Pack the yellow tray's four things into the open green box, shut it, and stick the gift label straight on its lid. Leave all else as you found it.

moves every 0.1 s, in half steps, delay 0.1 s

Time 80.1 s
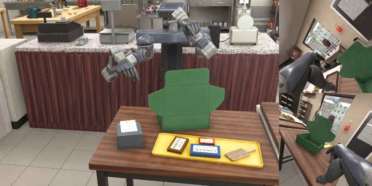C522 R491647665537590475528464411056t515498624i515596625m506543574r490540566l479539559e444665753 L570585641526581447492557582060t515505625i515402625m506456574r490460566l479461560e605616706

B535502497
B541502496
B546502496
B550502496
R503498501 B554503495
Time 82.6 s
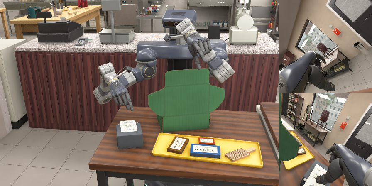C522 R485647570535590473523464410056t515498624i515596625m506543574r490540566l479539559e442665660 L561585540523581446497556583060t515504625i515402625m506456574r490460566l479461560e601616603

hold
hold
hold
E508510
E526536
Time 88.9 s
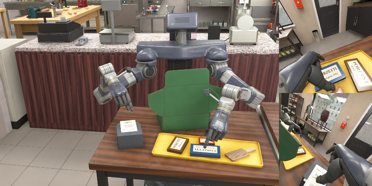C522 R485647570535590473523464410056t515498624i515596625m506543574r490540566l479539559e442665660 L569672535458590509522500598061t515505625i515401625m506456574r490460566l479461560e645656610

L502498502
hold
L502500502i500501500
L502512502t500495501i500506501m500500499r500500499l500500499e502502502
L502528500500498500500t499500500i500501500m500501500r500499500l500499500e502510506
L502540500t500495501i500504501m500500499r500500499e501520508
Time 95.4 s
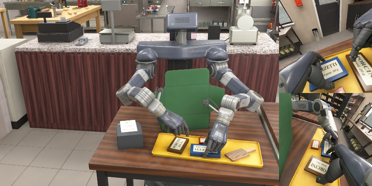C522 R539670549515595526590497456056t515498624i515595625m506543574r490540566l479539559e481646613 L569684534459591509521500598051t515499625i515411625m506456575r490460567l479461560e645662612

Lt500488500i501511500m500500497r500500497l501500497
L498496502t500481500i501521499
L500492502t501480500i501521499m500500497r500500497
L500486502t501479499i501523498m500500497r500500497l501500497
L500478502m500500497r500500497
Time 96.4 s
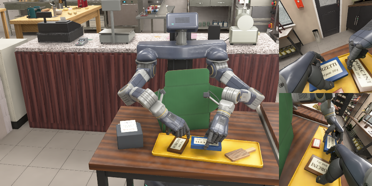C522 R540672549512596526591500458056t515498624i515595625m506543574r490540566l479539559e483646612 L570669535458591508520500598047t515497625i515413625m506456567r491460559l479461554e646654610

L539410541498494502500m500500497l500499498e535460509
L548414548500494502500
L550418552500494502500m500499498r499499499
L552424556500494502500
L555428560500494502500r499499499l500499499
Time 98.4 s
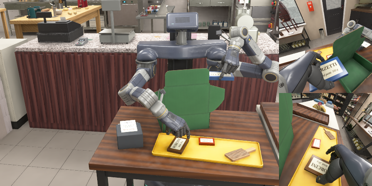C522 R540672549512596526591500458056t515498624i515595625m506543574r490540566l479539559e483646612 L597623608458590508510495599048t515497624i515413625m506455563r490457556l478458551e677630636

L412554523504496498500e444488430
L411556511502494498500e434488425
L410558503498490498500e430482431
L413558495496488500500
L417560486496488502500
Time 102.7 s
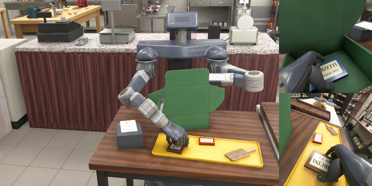C522 R540684549512596527591500458044t515506624i515586625m506543574r490540566l479539559e483652614 L553683607458591495489501599053t515501624i515410625m506455563r490457556l478458551e642631605

Rt500512500i500488500m500500498r500501498l500501498 L500456502t500502500m500502507r500501505l500501503
Rt501520499i501481499m500500497r500500497l500500497 L500434500m500501507r500503505l501502506e508466505
Rt501522498i502479498l501500497 L502418502502500502500m500500505r500500506e513458511
R500498502t501523498i502479498m500500497r500500497l501500497 L517414507506504506500l500500503
R500494502t501522498m500500497r500500497 L535422515513510509500l500500502
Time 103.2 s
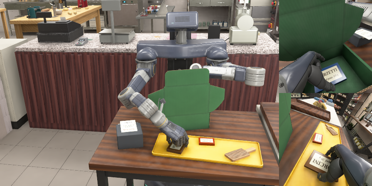C522 R540684549513596527591500458041t515507624i515584625m506543571r490540564l479539557e483652614 L553669607458591495489500599060t515505624i515402625m506457572r490460563l478461557e643624607

R502486502m500500497l500500498 L564440525517514513500m500500501r500500502
R502476502m500500497r500500497l500500498 L587460535519512513500
R500464504 L597476539519508511500l501500501
R498448504m500500497r500501497l500501498 L599484536519502507500
R494428502498504498500 L603490530518496503500l501500501e573570609
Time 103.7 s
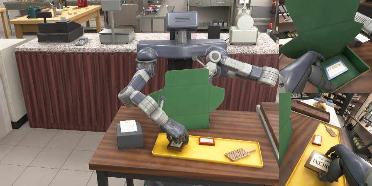C522 R540679549512596527591500458041t515508624i516585625m506543567r490540560l479539554e483650613 L571654614450585512499485599060t515505624i515402625m506457574r490460566l478461559e669635625

R492414505494510494500m501500497r500501498l500501498 L604496520516490501500e555562610
R483402507491516493500 L604502500516482499500e540548605
R473398510491518491500 L601506478516476495500e534514600
R463400513489520489500m500501499r499501499l500501499 L587512453513472493500e521492569
R453404516487522487500 L571516432509472491500e508492525
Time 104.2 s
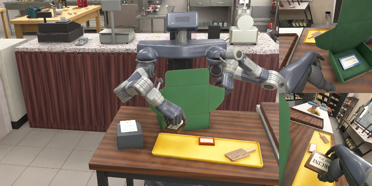C522 R536653550521596518584492447041t515508624i516585625m507543564r490541557l478541551e474641616 L602654615447583518484470594060t515505624i515402625m506457574r490460566l479461560e684647657

R443410518487524487500 L553518414507472491500e499488488
R436416523487524487500t502522498m500501500r500502499 L539518405503474492500e496484470
R430422529487526485500 L526520400499478492500e488482455
R427426538489526483500 L516520398497482492500e484484445
R425436548491526483500 L508520397495484492500e479486439
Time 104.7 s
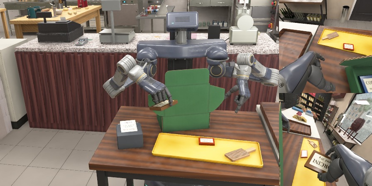C522 R520630555535594499568474431042t515508624i516585625m507545563r490543556l478542551e458640627 L614659590449585510462467586060t515505624i515402625m506457574r490460566l479461560e683644650

R428444556493526483500e443514561 L500520396493488490500e475486436
R437456571496524480500e447522564 L494520396491490491500e467500430
R449470588502520480500e455530566 L490522396489492493500e465506435
R470486599507516483500e463534563 L484522395487496493500
R492498603509512487500e472534556 L480522395485498491500
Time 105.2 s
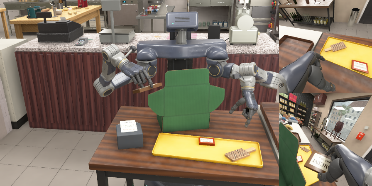C522 R505618571548587487547462420042t515508624i516585625m507545563r490543556l478542551e446645641 L614664564454589502453473584060t515505624i515402625m506457574r490460566l479461560e677644637

R516514601510510493500e478530552 L476522398485500491500
R537524595510508497500e483522545 L472522400483502493500
R556534582510510503500 L468522402477506492500
R569542567513512507500 L467522412475508492500
R580546552513514509500 L475514442479508494500
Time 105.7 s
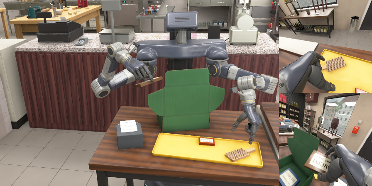C522 R510622596551585487535466413042t515508624i516585625m507545563r490543556l478542551e440652654 L609670536460591490453489587060t515505624i515402625m506457574r490460566l479461560e666644623

R585548542513514511500 L484508471484506495500
R589552531513514511500e506444467 L489502491490504499500
R590554521513516511500
R589558513515516513500 L498498500
R585562507517516513500
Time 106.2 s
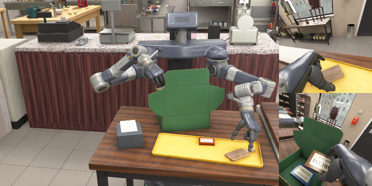C522 R533637606541591492525480405042t515508624i516585625m507545563r490543556l478542551e441640648 L605673527462591482457500590060t515505624i515402625m506457574r490460566l479461560e663647620

R577566504519516511500
R566568501519516511500
R542556499515514509500e546468452
R520538500508510505500e526484476
R506518502
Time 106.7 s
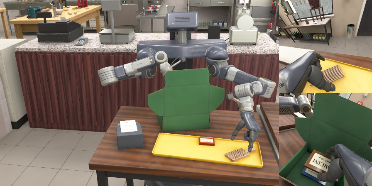C522 R552655607529596502512499401042t515508624i516585625m507545563r490543556l478542551e457624628 L606673527462591482457500590060t515505624i515402625m506457574r490460566l479461560e662647620

R500506502502502500500
hold
hold
R498512502 L500504502t500495500i500505500
R498528502 L498510502500502500500t500491500i500508500
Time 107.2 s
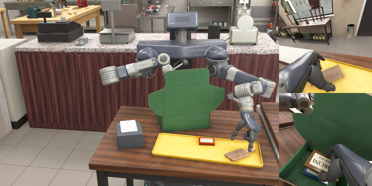C522 R552657607529596503510500401042t515508624i516585625m507545563r490543556l478542551e457625628 L605673527462591482457500590060t515505624i515402625m506457574r490460566l479461560e662647620

R498550502 L498520500500504500500t500494501i500506501m500500499r500500499l500500499e500506502
R498568502498500500500 L498528498500504500500t500498500i500502500m500499500r500500499l500501500
R500574502 L498530500500504500500t500498500i500502500
R500568502e492538507 L498526500t500490500i501510500m500500499r500500499l500500499e498510500
R498550502e492526507 L500522500498502500500t500499500i500501500m500500501r500500501l500499500e498510500
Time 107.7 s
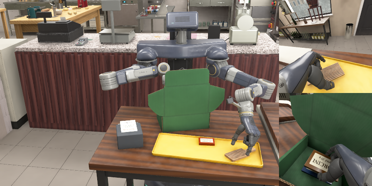C522 R552672607529596503510500401042t515508624i516585625m507545563r490543556l478542551e456633628 L605679527462591483460500592050t515498625i515409626m506456574r490460566l479461560e663649621

R498530504 L500518502t500497500i500503500m500501500r500500501e498514502
R500512504500498500500 L500514502t500502500i500498500m500500501r500500501l500500501
R500502502 L500510502
R498500502500500500500
hold
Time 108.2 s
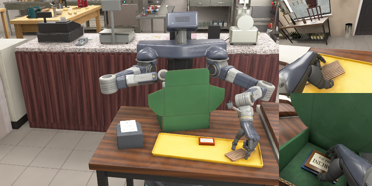C522 R552679607529596503511500401042t515508624i515585625m507545563r490543556l478542551e455637629 L605684527461591483461501592044t515494625i515413626m506456574r490460566l478461560e663652621

R500500502
hold
hold
hold
L498500502
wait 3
R500498502t501511500i500489500 Lt500497500i500503500
R500494500t499500500i500499500 L498500502
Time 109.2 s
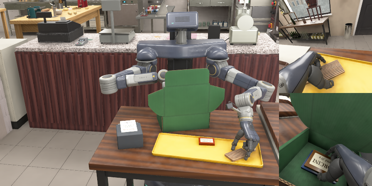C522 R552679607529596503511500401042t515508624i515585625m507545563r490543556l478542551e455637629 L605684527461591483461501592044t515494625i515413626m506456574r490460566l478461560e663652621

Rt500498500i500501500 L498502502
R498496502t500497500i500502500 Lt500498500i500503500
R498494502t500497500i500503500 Lt500498500i500504500
R500488502t500493500i500508500m500499503r500499502l500499501 L500500500t500498500
R500474502t500494500m500499506r500496504l501498505 L500500500500500500500t500497500i500504500
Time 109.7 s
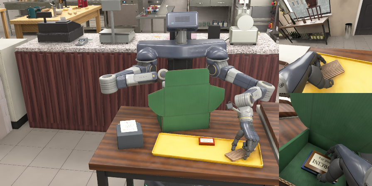C522 R552678607529596503511500401048t515504624i515588626m507545563r490543556l478542551e455636629 L605684527461591483461500592039t516491625i515418626m506456574r490460566l478461560e663652621

R500456502t500496500m500498507r500499505l500499504 Li499505500
R498434500m499499507r500499503l501498504e500464502 Li500505500e498500498
R490422501496498498500m499500505r500501505l501499505e487460513 Lt499497500i500505500
R456432501490492497500l501499504 Lt499497500i500506500
R420448502485486493500m500500502 Lt499496500i500505499
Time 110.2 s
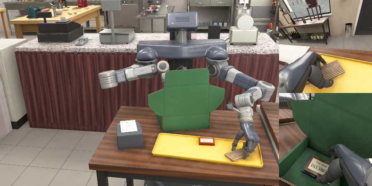C522 R551665607530595502511498401055t515499624i515595626m506543572r490541561l479539556e455629630 L605684526461591483461500592035t516490625i515423626m506456574r490460566l478461560e662652621

R400458500485486493500m500500501r500500502l500500501 L498498502t500488499i501512498m500500497r500500497l501500498
R398462498485486493500l500500501 L498494502t501480497i502519495
R401462496484486495500r500499501 L500488502t501479497i502519496m500500497r500500497l501500497
R401460494482488497500r500499501e478562608 L500478502t501478496i502522495m500500497r500500497l501500497
R403458489484486501500 L500462502m500500497r500500497
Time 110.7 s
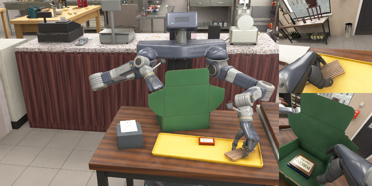C522 R526652606536593493523484404055t515499624i515595626m506543574r490541565l479539560e437645661 L605683527461591483461500592033t516488625i515425625m506456572r490460564l479461558e663652621

R405458485484482505500 L502450504m500500497r500500497l500500498
R404462481488482507500 L516444521504500502500i503521495m500500497r500500497l500500498
R402466479493484509500e499506516 L531442542506498504500e528470522
R404466481497486508500e496490506 L545450565506500504500m500500497r500499497l500499498e543478541
R412468483499488508500e496484496 L550464582508502503500e548492556
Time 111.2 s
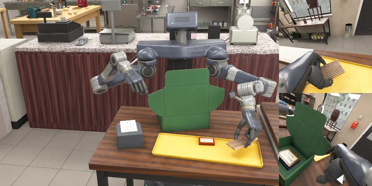C522 R497641600534593487538473412055t515499624i515595626m506543574r490540566l479539560e435654675 L609669533460590485460497592032t516488624i514425625m506456567r490460559l479461554e668645626

R435476485498490506500e497484492 L551474592508504501500t501479497m500500497l500499498e549502564
R457484491498492504500 L547480595506504502500e548506573
R480492498 L542486597506506502500m500499498r500499499l500499499e544510577
R496496500500500502500 L536488600506508504500e536514577
L532490600506510504500e530518578
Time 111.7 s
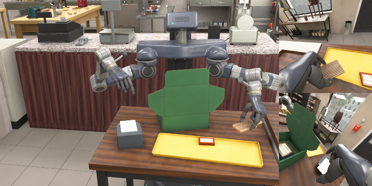C522 R484636597531594488545474415055t515499624i515595626m506543574r490540566l479539560e435651674 L620664555458590491463492592032t516488624i514425625m506456564r490459557l478459552e679646641

L526492602504512504500t501478497r499499499l500499499e522520579
L520492605504514504500e518524583
L512492605504516504500e512522581
L502492604504518506500e506524576
L490490603505518508500e501528570
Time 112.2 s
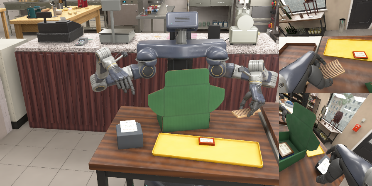C522 R484636597531594488545474415055t515499624i515595626m506543574r490540566l479539560e435651674 L627661583455589499473488596033t515488624i514425625m506455563r490458556l478458551e685651663

L474490598503520508500e496526556
L455488592503522510500e495522542
L434486577501520510500
L418486558501518510500
L407486539501516508500
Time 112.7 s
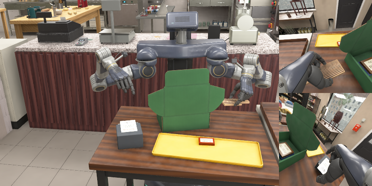C522 R484636597531594488545474415055t515499624i515595626m506543574r490540566l479539560e435651674 L617658608450586508491485599033t515488624i514425625m506455563r490458556l478458551e684657677

L400486524498512506500e509458431
L396486510496508504500e505438411
L396486502496504502500
L395488494496500500500
L395492490494498498500
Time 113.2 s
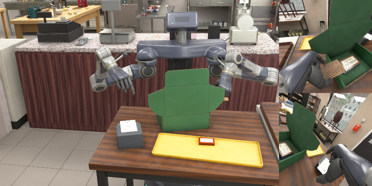C522 R484636597531594488545474415055t515499624i515595626m506543574r490540566l479539560e435651674 L590655614447584512501487599033t515488624i514425625m506455563r490458556l478458551e685644656

L395494486492496497500
L396496484492492495500e397420362
L398502482489488491500e367442364
L406508483489488489500e357458389
L435512491489490489500
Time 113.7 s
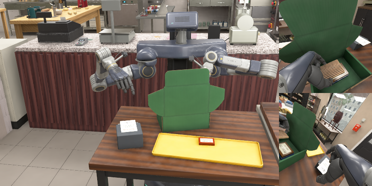C522 R484636597531594488545475415055t515499624i515595626m506543574r490540566l479539560e435651674 L562655609452588503495494600033t515488624i514425625m506455563r490458556l478458551e661621619

L468512496491492491500
L490508501
hold
L504500502500498500500
hold
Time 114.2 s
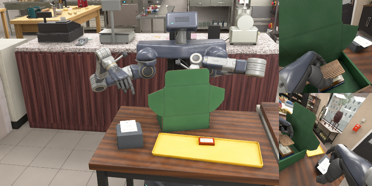C522 R484636597531594488545474415055t515499624i515595626m506543574r490540566l479539560e435651674 L552657607458591495490500599033t515488624i515425625m506455563r490458556l478458551e644615609

L500498502500500500500
L500500502
L502510502
L502524504
L502544504
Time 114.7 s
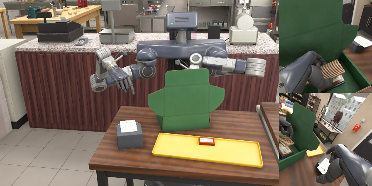C522 R484636597531594488545474415055t515499624i515595626m506543574r490540566l479539560e435651674 L552658607458591495489500599033t515488624i515425625m506455563r490458556l478458551e644615609

L502558502500502500500
L504562502e502528494
L504556502e500520496
L502540502
L502524502
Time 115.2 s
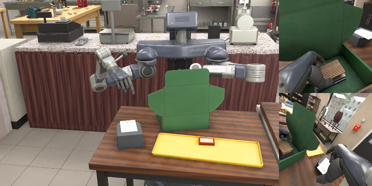C522 R484636597531594488545474415055t515499624i515595626m506543574r490540566l479539560e435651674 L553673607458591496490500599033t515488624i515425625m506455563r490458556l478458551e644622607

L502510502
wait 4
L502500502
hold
hold
L502498502t500489499i501511498
Lt500501500i500501500
L502496500t500502500i500498500
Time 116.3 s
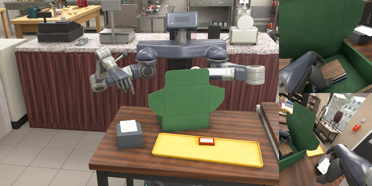C522 R484636597531594488545474415055t515499624i515595626m506543574r490540566l479539560e435651674 L553676607458591496490500599033t515489624i514425625m506455563r490458556l478458551e643624607

Lt500502500i500497500
L502494502t500503500i500496500
L502488502t500506500i500490500m500501503r500501502l500501501
L502474502t500514500i500483500m500500506r501503503l501502505
L502456502500502500500t500512500i501484500m500500506r500501506l500502503
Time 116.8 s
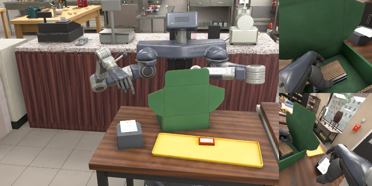C522 R484636597531594488545474415055t515499624i515595626m506543574r490540566l479539560e435651674 L553674607458591496490500599043t515494624i514417626m506456564r490459557l478458551e644623607

L504436504498506500500t500507500m500500506l501502506e519470515
L508418503496514498500m500501505r500500503e532466524
L525410508494524496500t500499500i500499500m500501504r500500502l501501504e555480538
L541412513492532495500m500500503r500500502e571512543
R502498502 L555416516490534495500r500500502l500500502e578534546
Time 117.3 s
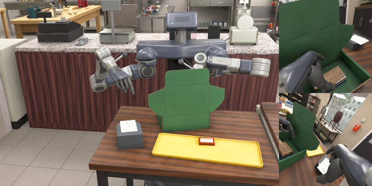C522 R484636597531594488545474415055t515499624i515595626m506543574r490540566l479539560e435651674 L556654608460591498503504600059t515504624i515403625m506457573r490460563l479461558e651617613

L566420517488534497500m500500501r500500502
L573426516488536497500r500500502
L579430514486536495500
L583436508484534495500
L586442499484532495500
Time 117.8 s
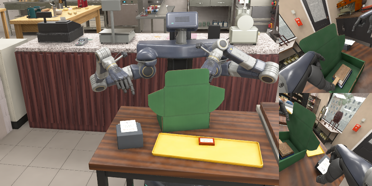C522 R484636597531594488545474415055t515499624i515595626m506543574r490540566l479539560e435651674 L575634612463593499535515592058t515503624i515403625m506456574r490460566l478461560e670629627

L585450485484532495500
L582460472481532493500
L573474454481532491500
L559486437481532491500e492536497
L538500423481532489500e485528485
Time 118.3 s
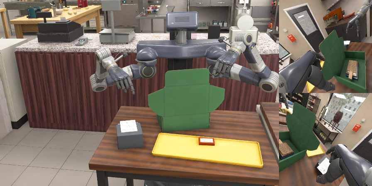C522 R484636597531594488545474415055t515499624i515595626m506543574r490540566l479539560e435651674 L597623604467594493562527574058t515503624i515403625m506456574r490460566l478461560e675644634

L521512412483530487500
L503526408485530485500
L487538409485532485500
L473548414487532485500
L464554423489532485500e461506461
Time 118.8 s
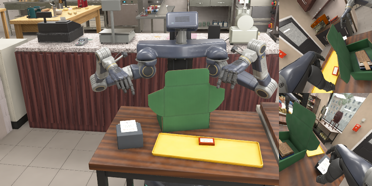C522 R484636597531594488545474415055t515499624i515595626m506543574r490540566l479539560e435651674 L598631577477597489585526546058t515503624i515403625m506456574r490460566l478461560e665650623

L457562431489532485500e461506465
L453568439489532483500
L448574448489532483500
L446576456491530485500
L447580464491530485500
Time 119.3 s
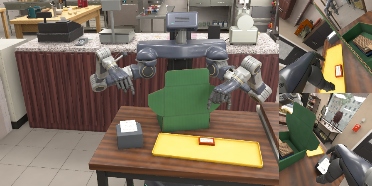C522 R484636597531594488545474415055t515499624i515595626m506543574r490540566l479539560e435651674 L587648561487598486597516519058t515503624i515403625m506456574r490460566l478461560e656652616

L450584472491532485500
L454582481489532485500e465514485
L463576489489530487500e471512488
L478554496493522488500
L490532499495514492500
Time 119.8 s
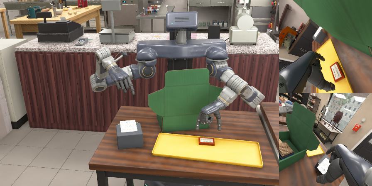C522 R484636597531594488545474415055t515499624i515595626m506543574r490540566l479539560e435651674 L574671555497598481599501488058t515503624i515403625m506456574r490460566l478461560e644656610

L498512502
hold
L502498502
hold
L502500502
L502512502
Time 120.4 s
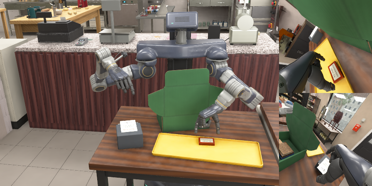C522 R484636597531594488545474415055t515499624i515595626m506543574r490540566l479539560e435651674 L574672554497598480599500485058t515503624i515403625m506456574r490460566l478461560e643657610

L502528502
L502540502
L502542504
L502536504498500502500
L502526502
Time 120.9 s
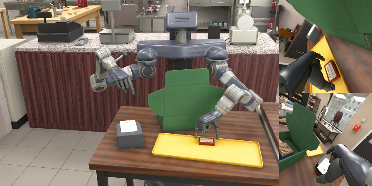C522 R484636597531594488545474415055t515499624i515595626m506543574r490540566l479539560e435651674 L574680555497598480599500486058t515503624i515403625m506456574r490460566l478461560e644662612

L502514502
hold
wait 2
L500500502t500495500i500505500
L500502502
hold
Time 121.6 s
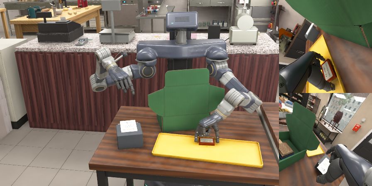C522 R484636597531594488545474415055t515499624i515595626m506543574r490540566l479539560e435651674 L574684555497598479599500486057t515502624i515404626m506456574r490460566l478461560e644665613

Lt500496500i500504500
Lt500495500i500504500
Li500505500
Lt500495500i500504500
hold
Lt501488500i501511500m500500498r500500498l501500498
Lt501481499i501519499m500500497r500500497l501500497
L502498502t501479499i501521499m500500497
L502494502t501477498i501522498m500500497r500500497l501500497
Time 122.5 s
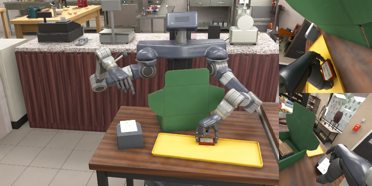C522 R484636597531594488545474415055t515499624i515595626m506543574r490540566l479539560e435651674 L574684555497598479599500486045t515494624i515412625m506456572r490460564l479461558e644665613

L502486502m500500497r500500497
L500478502m500500497l501500497
L500464502m500500497r500500497e501474488
L502450502
L515434507498498502500m500500497r500499497l500500498
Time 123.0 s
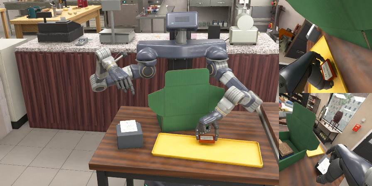C522 R484636597531594488545474415055t515499624i515595626m506543574r490540566l479539560e435651674 L574678555497598479599500485044t515494624i515413625m506456568r490460560l480461554e644660611

L527420514498498504500
L540412521496496506500m500500497l500499498
L546410527496496506500e533466508
L550412528496494506500m500499498r499499499l500499499e535462509
L551412532496494506500e533466511
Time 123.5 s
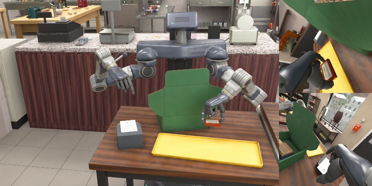C522 R484636597531594488545474415055t515499624i515595626m506543574r490540566l479539560e435651674 L583656559493597476599504489044t515494624i515413625m506456564r490459557l479460552e652652613

L551414536496494506500e531470514
L549416542496494506500r500498499l500499499e529468514
L548420548496494506500e531468518
L546424555496494506500e534468521
L543428563496494504500e545460533
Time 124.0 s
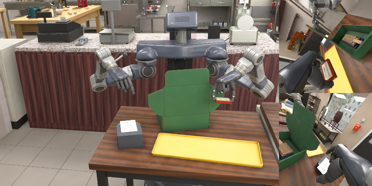C522 R484636597531594488545474415055t515499624i515595626m506543574r490540566l479539560e435651674 L595636568489595472599509494045t515494624i515413625m506455563r490457556l478459551e659645616

L536434571494494504500e549462542
L523448585494494502500e550468550
L507464594494494502500e546474553
L483490594496494500500e531486540
L461512587e514500519
